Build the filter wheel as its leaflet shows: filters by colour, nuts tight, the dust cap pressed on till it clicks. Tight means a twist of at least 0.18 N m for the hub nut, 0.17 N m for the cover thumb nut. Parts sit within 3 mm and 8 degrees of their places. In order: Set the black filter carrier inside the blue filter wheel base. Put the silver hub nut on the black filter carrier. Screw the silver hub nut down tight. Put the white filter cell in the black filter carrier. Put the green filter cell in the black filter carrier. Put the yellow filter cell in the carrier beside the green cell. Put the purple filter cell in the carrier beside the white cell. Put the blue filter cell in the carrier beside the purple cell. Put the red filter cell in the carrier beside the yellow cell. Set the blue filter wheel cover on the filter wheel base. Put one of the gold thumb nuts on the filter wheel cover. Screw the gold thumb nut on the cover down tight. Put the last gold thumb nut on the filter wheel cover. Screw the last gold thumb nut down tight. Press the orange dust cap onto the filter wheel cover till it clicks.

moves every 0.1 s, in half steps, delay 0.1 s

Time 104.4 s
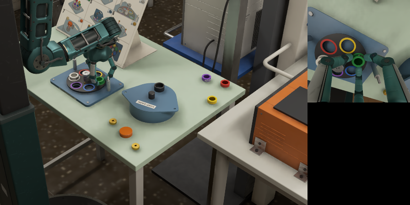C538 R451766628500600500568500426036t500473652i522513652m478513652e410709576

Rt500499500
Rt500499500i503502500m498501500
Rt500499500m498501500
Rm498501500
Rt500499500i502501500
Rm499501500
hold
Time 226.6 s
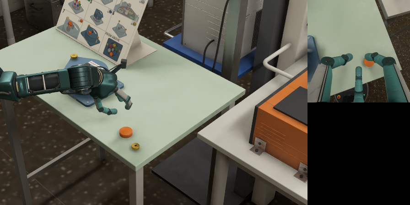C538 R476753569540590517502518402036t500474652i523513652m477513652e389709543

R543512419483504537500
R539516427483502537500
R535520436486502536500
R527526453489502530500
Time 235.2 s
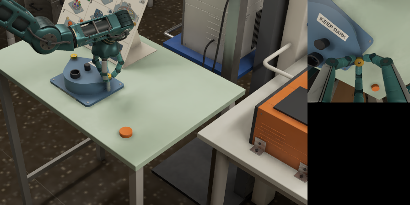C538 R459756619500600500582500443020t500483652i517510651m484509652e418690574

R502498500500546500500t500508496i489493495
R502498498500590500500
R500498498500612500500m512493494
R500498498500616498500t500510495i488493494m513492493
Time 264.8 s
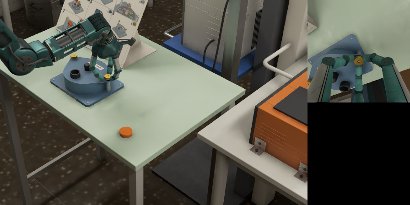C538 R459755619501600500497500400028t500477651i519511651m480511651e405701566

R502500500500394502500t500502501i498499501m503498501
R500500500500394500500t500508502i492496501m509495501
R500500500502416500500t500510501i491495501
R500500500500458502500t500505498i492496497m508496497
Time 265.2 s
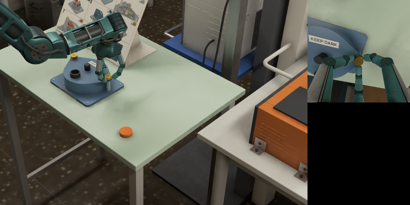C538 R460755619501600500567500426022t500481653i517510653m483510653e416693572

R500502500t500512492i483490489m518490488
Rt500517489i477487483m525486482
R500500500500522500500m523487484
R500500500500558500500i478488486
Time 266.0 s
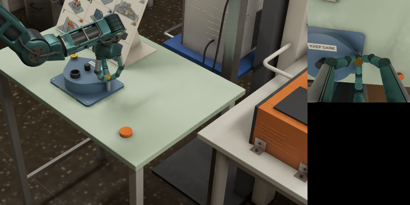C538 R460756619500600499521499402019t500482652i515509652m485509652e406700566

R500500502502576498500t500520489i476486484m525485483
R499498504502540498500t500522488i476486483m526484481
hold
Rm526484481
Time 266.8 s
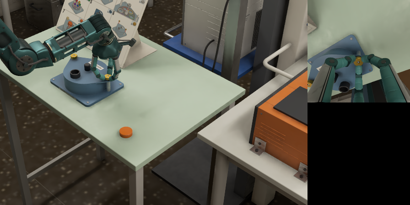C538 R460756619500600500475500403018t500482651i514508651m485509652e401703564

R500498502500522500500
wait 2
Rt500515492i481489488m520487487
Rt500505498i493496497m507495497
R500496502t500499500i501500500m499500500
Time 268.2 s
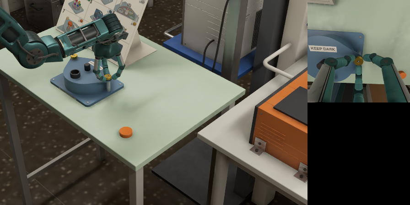C538 R460755619500600500546500411024t500482654i519511653m483510653e411696569

R500504498t500505497i494496498m507496497
Rt500513493i483490491m518490490
R502500498500508500500t500521489i475486484m525486483
R502500498500544500500t500524487i474485482m528484480
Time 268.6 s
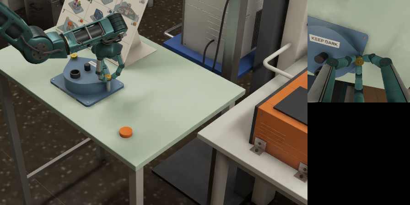C538 R459756619500600500552500415019t500483652i517510651m485509652e413695569

R502500498498584500500
R500500498498604498500i476486484
R500498498500602498500
R500498498502568498500m526484481
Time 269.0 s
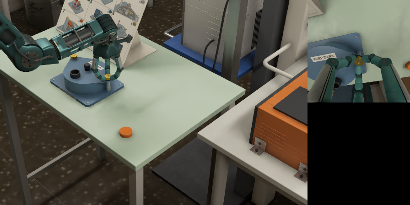C538 R459756619499600500490500400018t500484652i517510651m486508651e403702565

Ri473484482m525485482
Rm523486484
R505500497
hold
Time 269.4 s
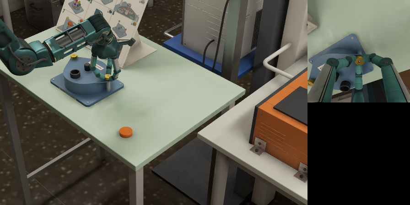C538 R459756619500600501478500402018t500484652i517510651m487508651e401703564

hold
R505500497498516500500
R505500497498528500500
R503500497500522500500
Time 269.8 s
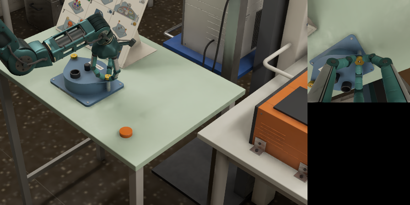C538 R459756619500600500469500405018t500484652i517510651m486508651e400703564

Ri475484483m525485482
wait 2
Rt500512495i486492493m514492493
R503498497t500499500i499500500m501500500
Ri501500500m499500500
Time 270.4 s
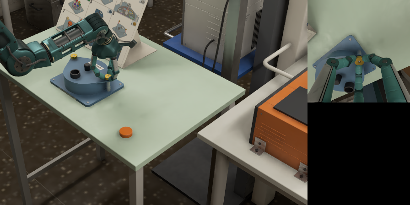C538 R459755619500600501466500406019t500483653i517510652m485509652e400703564

R502498498498494500500t500499500i501501500m499500500
R500498500498464500500t500499499i502501500m499500499
R500500500500430500500t500501500i499500501m499500500
R500500500500414500500i497498501
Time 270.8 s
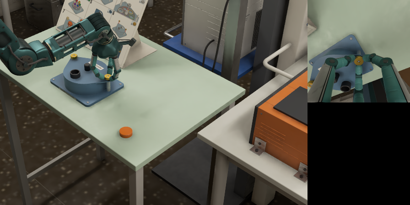C538 R459755619500600500490500401024t500480653i518511652m483510652e403702565

R502500500502416500500t500501500
R500502500502446500500t500500499i496497500
R500502500500478500500t500507497i494497497m506496497
Rt500515493i484491490m517490491
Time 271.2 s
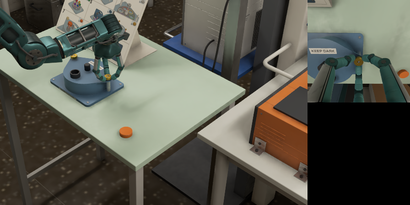C538 R460755619501600500530500405021t500481652i516509653m483510652e408698567

R498502500500506502500t500523489i474485482m526485483
R498500500500530502500t500518492i479488487m521488488
R500500498500556500500t500516492i481489488m519489489
R498500498500570500500t500517491i480488487m520488488
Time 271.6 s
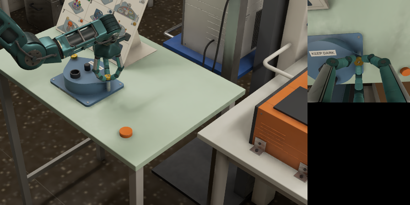C538 R460756619500600500511500401018t500483652i515509652m484509652e406700566

R498500500500568500500t500519489i477487484m523487485
R498500500500546500500t500522488i475486483m526485483
Rt500522487i473485481m527485481
hold
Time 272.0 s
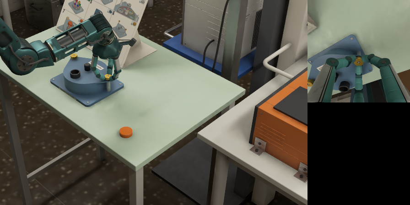C538 R460756619500600500478500402018t500483652i515508652m484509651e401702565

hold
R498500500500514500500
R498500500500528500500
R498498500500522500500
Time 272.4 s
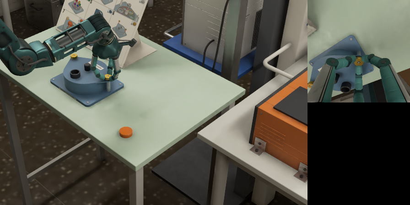C538 R460756619500600500469500405018t500484652i515509652m485509651e400703564

hold
hold
R500498500t500517491i479488487m521489488
Rt500506498i493496497m507496497
Rt500499500i501500500m499500500
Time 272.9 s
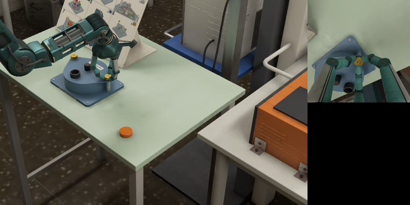C538 R460756619500600500466500406019t500483652i515509652m484509652e400703564

Rt500499500
Rt500498499i501501499m499501499
Rt500498499i501501499m499501499
Rt500494500i505503500m495503500
Rm494503501
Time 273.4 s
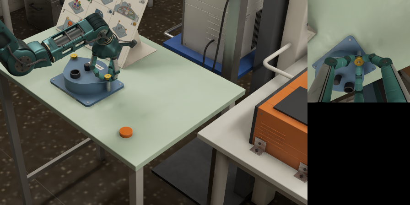C538 R460756619500600500466500406024t500480651i518510652m482510651e400703564

Rt500495501m496502501
R500498500
R500482500
R500464498500500498500t500497500i503502500m498501500
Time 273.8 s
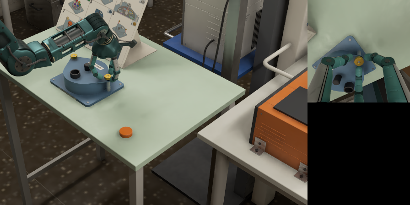C538 R460755619500600500466500406035t500474652i522513652m478513652e400703564

R503458488504498491500t500491500i508505500m493504500
R505464477510494484500t500491500m492504500
R509486459513490478500
R515506444514488472500
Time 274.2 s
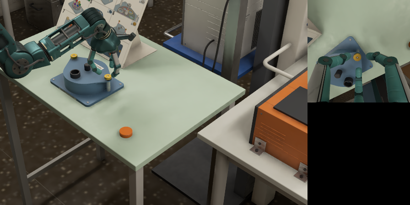C538 R461747616508600505469507405050t500466652i529517652m471517652e396706560

R518520428513488468500
R522522419511486468500
R527520410504484472500
R530516404499484477500
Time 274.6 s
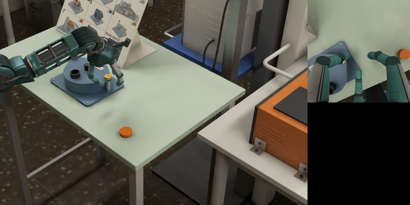C538 R465751601528595516481521404054t500465652i530517652m470518652e385710549

R533520401492484490500
R532526403485484505500
R535522409480484518500
R533514419480486526500
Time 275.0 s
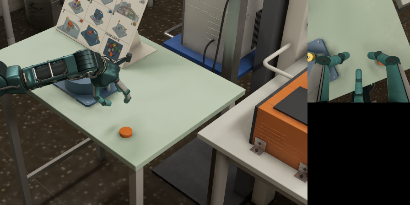C538 R472755581530594513494516401054t500465652i530517652m470518652e390709546

R528508428481486531500
R522508437484488533500
R516518454488490528500
R511528470491494521500
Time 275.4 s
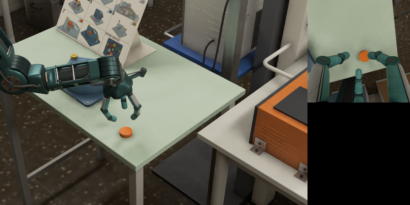C538 R477758566508600504501504400054t500465652i530517652m470518652e408702544

R505528485495496513500
R503518495497498505500
R500508500
hold
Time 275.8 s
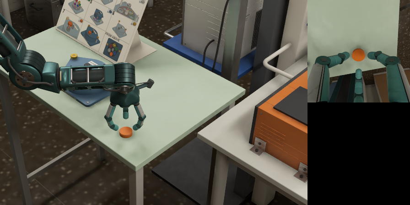C538 R478763563500600500504500400054t500465652i530517652m470518652e412700544

R498500502500500500500
R500500500
hold
R502502500
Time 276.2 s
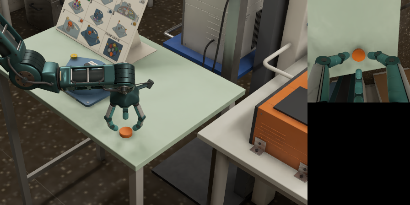C538 R478763563500600500504500400054t500465652i530517652m470518652e412700544

R502512502
R501524504
R500530502
R500530502t500503500i498499500m502499500
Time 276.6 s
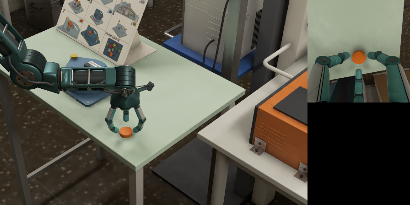C538 R478767563500600500504500400054t500465652i530517652m470518652e413700545

R502524500500500500500i497498499
R500514500t500507498i491495497m509495498
Rt500501500i499499500m501500500
hold
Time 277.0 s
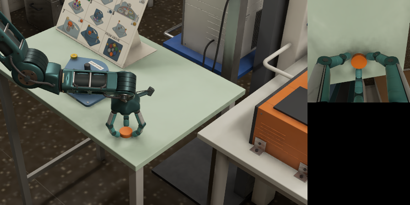C538 R478770563500600500504500400042t500470651i525514651m475515651e414699545

R500500500
Rt500502501i499500501m501499501
Rt500505500i497498500m503498500
Rt500505500i496498500m504498500
